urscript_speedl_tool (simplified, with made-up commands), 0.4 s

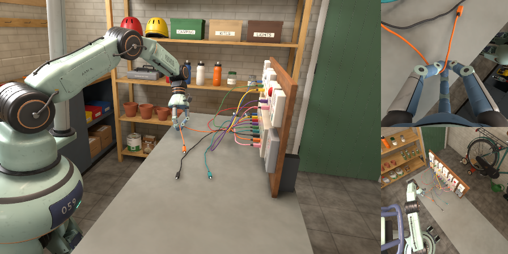R -40 424 1076, 3 89 -46, -100 0 -8, 0, tips 0 -6 147, 5 3 148, -6 3 147. Base. Camera 477, 1 36 93, 100 -3 0

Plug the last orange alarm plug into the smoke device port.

speedl(in_tool([-0.016, 0.010, 0.012, 0.00, 0.00, 0.00]), a=5)
rq_move(255)
set_thumb([0.000, 0.000, 0.000])
set_index([0.000, 0.000, 0.000])
set_middle([0.000, 0.000, 0.000])
set_base([0.000, 0.000, 0.000])
